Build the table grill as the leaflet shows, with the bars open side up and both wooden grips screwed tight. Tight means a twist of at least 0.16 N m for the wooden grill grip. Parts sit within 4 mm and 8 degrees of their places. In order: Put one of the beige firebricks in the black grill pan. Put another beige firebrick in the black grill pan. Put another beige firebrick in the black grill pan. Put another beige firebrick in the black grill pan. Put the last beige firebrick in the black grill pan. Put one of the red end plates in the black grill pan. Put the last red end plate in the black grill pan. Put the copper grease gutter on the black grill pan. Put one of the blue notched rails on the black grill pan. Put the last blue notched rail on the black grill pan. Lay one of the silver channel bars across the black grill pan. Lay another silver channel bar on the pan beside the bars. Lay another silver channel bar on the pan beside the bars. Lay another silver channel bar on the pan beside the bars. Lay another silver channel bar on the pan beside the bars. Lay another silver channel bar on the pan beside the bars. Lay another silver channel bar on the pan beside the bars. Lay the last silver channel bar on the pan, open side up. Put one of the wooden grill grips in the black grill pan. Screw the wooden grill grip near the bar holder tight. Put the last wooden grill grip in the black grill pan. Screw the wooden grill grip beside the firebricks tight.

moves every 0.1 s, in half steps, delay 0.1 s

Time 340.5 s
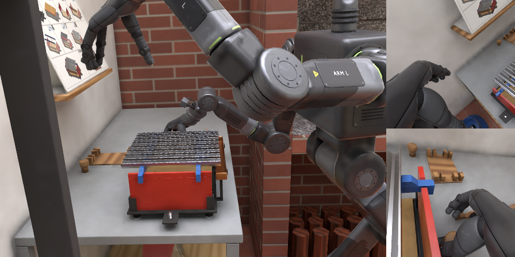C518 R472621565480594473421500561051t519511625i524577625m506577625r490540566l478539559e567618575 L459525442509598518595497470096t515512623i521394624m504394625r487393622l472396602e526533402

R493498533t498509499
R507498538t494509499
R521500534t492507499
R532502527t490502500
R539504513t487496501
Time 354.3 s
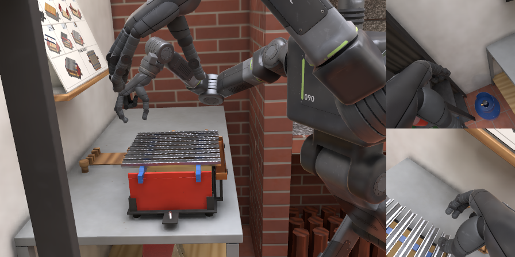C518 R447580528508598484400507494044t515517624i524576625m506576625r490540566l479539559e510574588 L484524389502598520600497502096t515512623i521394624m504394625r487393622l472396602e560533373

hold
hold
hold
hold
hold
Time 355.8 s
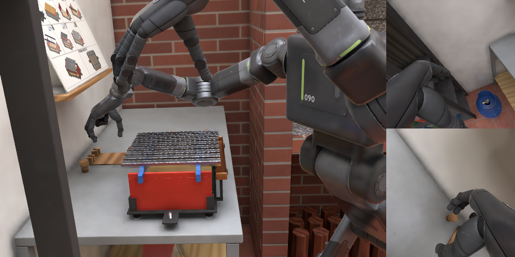C518 R419599541501598517403504478066t515506624i524587625m506587625r490540566l479539559e504574581 L484525388502598519600497504096t515512623i521394624m504394625r487393622l472396602e561533372

R414564547533484516500
R418564543530484516500
R434558537524486515500
R452550527519490512500
R474536515510494506500
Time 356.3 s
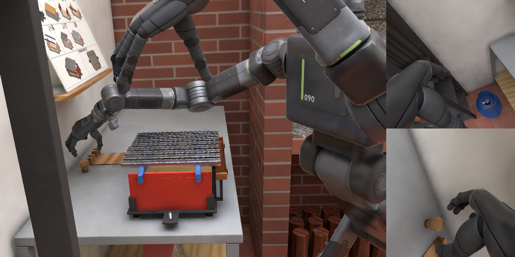C518 R397616554485589543406501465066t515506624i524587625m506587625r490540566l479539559e498577570 L484525388502598519600497504096t515512623i521394624m504394625r487393622l472396602e561533372

R490522505504496505500
R497508501
hold
hold
hold
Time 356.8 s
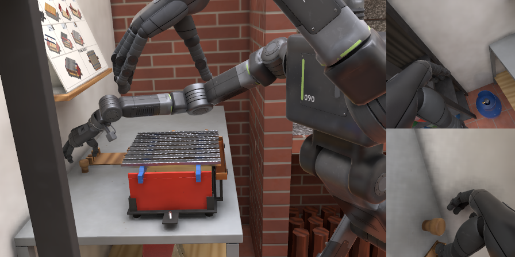C518 R394621555482587545407500462066t515506624i524587625m506587625r490540566l479539559e498578569 L484525388502598519600497504096t515512623i521394624m504394625r487393622l472396602e561533372

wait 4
R503508499
R502522501
R503530502
R503526502
R504516500
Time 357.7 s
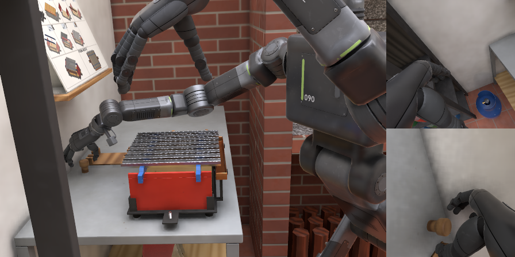C518 R394626556482588545407500463066t515506624i524587625m506587625r490540566l479539559e499579568 L484525388502598519600497504096t515512623i521394624m504394625r487393622l472396602e561533372

hold
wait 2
Rt500507500i500495500m500494500
Rt500513500i500489500m500489500
Rt500513500i500488500m500488500
Rt500511500i500488500m500488500
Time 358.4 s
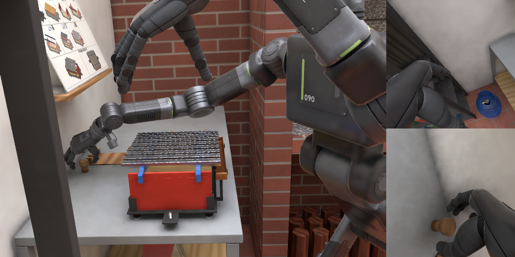C518 R394627556482587545407500462054t515513624i524582625m506582625r490540566l479539559e499580568 L484525388502598519600497504096t515512623i521394624m504394625r487393622l472396602e561533372

Rt500509500i500488500m500488500
Rt500509500i500488500m500488500
Rt500509500i500494500m500495500
Rt501504499i499497499m500498499
R503498499t502517495i498493497m499493496r500500498l500500498
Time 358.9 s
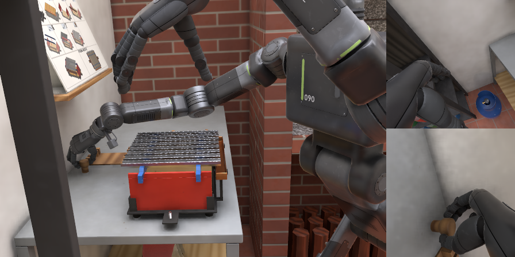C518 R394627556482587545407500463028t514524625i524567626m506567626r490540566l479539559e499580568 L485525388502598519600497504096t515512623i521394624m504394625r487393622l472396602e561533372

Rt503528490i498486495m499487494r500500497
Rt503531489i498485495m499486494l501500497
Rt503531489i498483495m500484494r500500497
Rr500500497l501500498
Rl500500498
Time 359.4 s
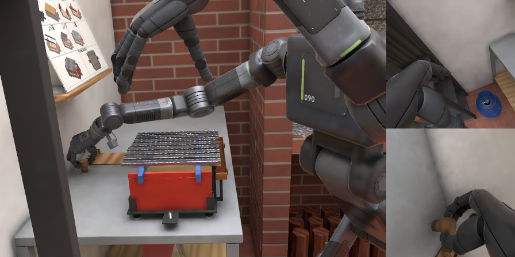C518 R394627556482587545407500463025t515525624i524566625m506566625r490540562l479539556e499580568 L485525388502598519600497504096t515512623i521394624m504394625r487393622l472396602e561533372

Rr500500497l500500498
hold
Rt504531488r500501497l500501498
hold
hold
Rm499484493r500501498l500501498
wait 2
R504490498r499502499
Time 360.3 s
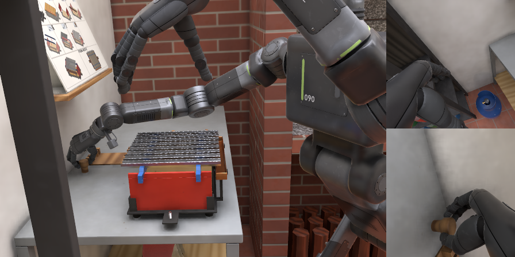C518 R394627556482587545407500463025t515526624i524566626m506566625r490542556l478541551e499580568 L485525388502598519600497504096t515512623i521394624m504394625r487393622l472396602e561533372

R509478494
R521458482
R538440470
R558424454500498500500
R572416442
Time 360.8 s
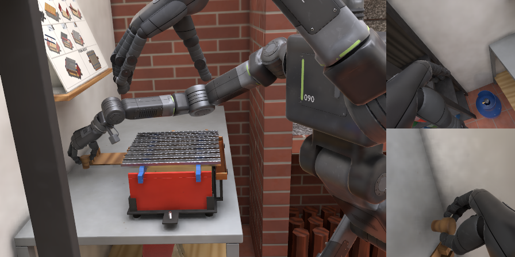C518 R397621552481587545407500462025t515526624i524566626m506566625r490543556l478541551e500579571 L484525388502598519600497504096t515512623i521394624m504394625r487393622l472396602e561533372

R581410431501496498500
R585410426
R587408425501496498500e495482508
R587408425
R587408425500496500500
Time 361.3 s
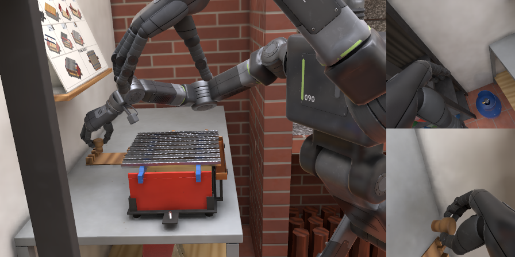C518 R418597534480587545409500459025t515526624i524566626m506566625r490543556l478541551e502575577 L484525388502598520600497504096t515512623i521394624m504394625r487393622l472396602e561533372

R589412423498494499500
R587418418499488497500
R583428413501478498500
R584444401501466498500
R586460394501460498500
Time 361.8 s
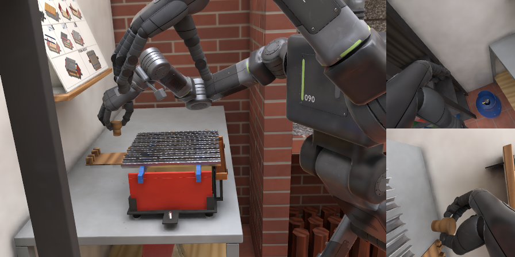C518 R437580517476587543412499452025t515526624i524566626m506566625r490543556l478541551e497574571 L485525388502598519600497504096t515512623i521394624m504394625r487393622l472396602e561533372

R590474391499464497500
R593482391498472499500t502530489i498483494e470494431
R595486394500484500500e462468436
R599490395500492500500e457448426
R601494396e455426417
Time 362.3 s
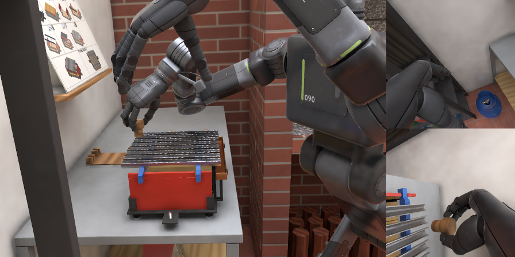C518 R461573488466587535428500430025t514526624i525565625m506566625r490543556l478541551e488569552 L485525388502598519600497504096t515512623i521394624m504394625r487393622l472396602e561532372

R598500401e458408417
R581516416e471426423
R560540434e486468439
R532574454498496499500e497490472
R506600471498494499500e500496500
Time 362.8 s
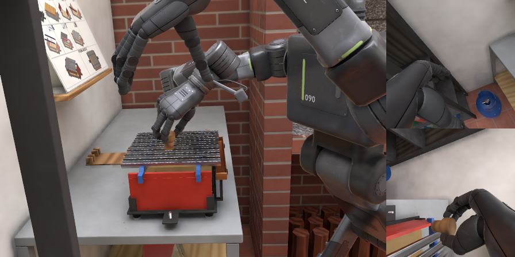C518 R480579466465587535429500430025t514526624i525565625m506566625r490543556l478541551e482556536 L485525387502598520600497504096t515512623i521394624m504394625r487393622l472396602e561532372

R487620487e504518519
R480628494498496499500t504531489e509542523
R482616498498494499500e513550520
R487596499e514544516
R493562500
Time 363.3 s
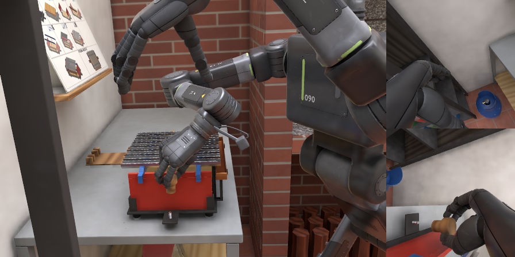C518 R477608463465587534432500427025t514526624i525565625m506566625r490543556l478541551e484564539 L485525387502598520600497504096t515512623i521394624m504394625r487393622l472396602e561533372

R497536501
R499516502
hold
hold
R502498501
